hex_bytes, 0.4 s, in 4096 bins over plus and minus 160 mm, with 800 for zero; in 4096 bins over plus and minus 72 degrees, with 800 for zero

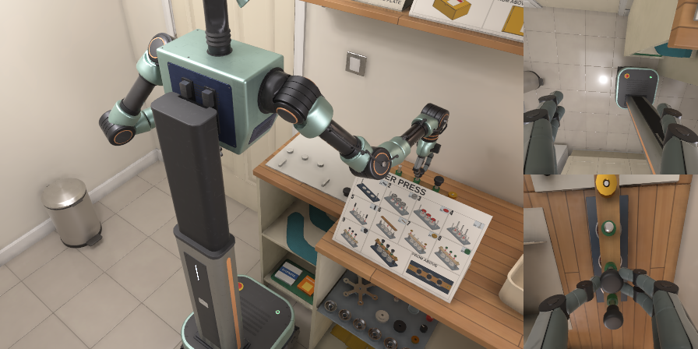R 542 1051 1193, 2 100 1, 62 -2 78, 23, tips 0 -21 145, 12 19 147, -12 20 146. L -254 1077 1395, 0 100 0, 80 0 -61, 126, tips 0 75 145, 12 -74 147, -12 -74 147. Base. Camera 1203, -2 66 75, 100 3 0

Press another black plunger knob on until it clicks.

8037EF87F800800800EEC8008337D98007E27ED8007E87ED7FF7FB801800800800000800800800800800800800800800800800800
